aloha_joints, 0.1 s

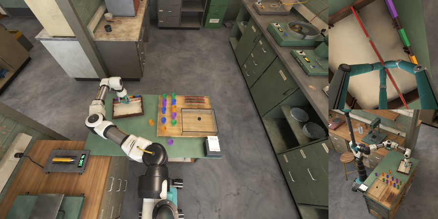R joints 84 23 97 63 -88 -78 50, 351 -765 46, -2 -9 -100, -72 -69 7, 0, tips 0 -5 198, 7 4 199, -4 2 199. Torso joints 439. Base. Head -88 58. Camera -15 -80 1050, 2 -52 -85, -100 -3 0
[1.463, 0.396, 1.702, 1.096, -1.536, -1.354, 0.879, 0.00, 0.000, -0.005, 0.198, 0.007, 0.004, 0.199, -0.004, 0.002, 0.199, 0.439, 0.000, 0.000, 0.000, -1.537, 1.013]

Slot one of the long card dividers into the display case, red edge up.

[1.456, 0.400, 1.715, 1.102, -1.519, -1.343, 0.866, 0.09, 0.000, 0.010, 0.192, -0.013, -0.007, 0.190, 0.014, -0.008, 0.190, 0.439, 0.000, 0.000, 0.000, -1.536, 1.013]
